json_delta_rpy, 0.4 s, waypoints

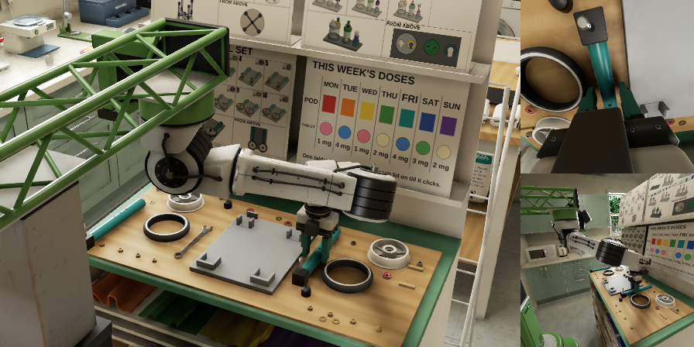R 705 -153 37, 0 0 -100, 2 100 0, 42. Base. Camera -693 -661 1059, 80 38 -47, 43 -90 1

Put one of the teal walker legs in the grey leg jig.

{"arm": {"position": {"x": 0.1, "y": -0.1, "z": -10.3}, "rotation": {"roll": 0.0, "pitch": 0.0, "yaw": 0.1}, "grip": 0.01}, "base": {"forward": -0.4, "left": 0.6, "turn_left": 0.0}}
